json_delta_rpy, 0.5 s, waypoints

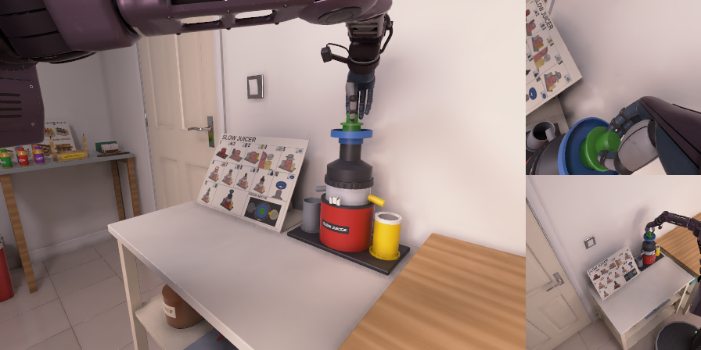R 529 -504 343, 2 0 -100, 100 0 2, 21, tips 13 22 104, 18 56 105, 3 56 105, -10 50 102, -24 52 92. Base. Camera -184 -457 367, 94 24 -24, 24 -97 -2

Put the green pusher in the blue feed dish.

{"arm": {"position": {"x": 0.5, "y": 0.1, "z": -12.4}, "grip": 0.08, "thumb": {"thumb_x": 1.1, "thumb_y": 14.3, "thumb_z": -4.6}, "index": {"index_x": -0.5, "index_y": -9.6, "index_z": -2.5}, "middle": {"middle_x": 0.6, "middle_y": -5.1, "middle_z": -1.7}, "ring": {"ring_x": 0.0, "ring_y": 0.2, "ring_z": 0.0}}, "base": {"forward": 0.0, "left": 0.1, "turn_left": 0.0}}
